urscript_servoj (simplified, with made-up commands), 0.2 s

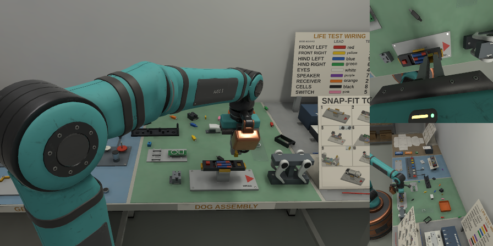R joints 23 -8 112 1 75 138, 533 -200 117, 1 1 -100, 31 -95 -1, 11. Camera -208 -238 616, 84 24 -48, 27 -96 0
servoj([0.4059, -0.1311, 1.9539, 0.0120, 1.3131, 2.4137])
rq_move(229)

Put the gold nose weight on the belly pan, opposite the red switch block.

servoj([0.4352, -0.1265, 1.9741, 0.0057, 1.2849, 2.4011])
rq_move(235)
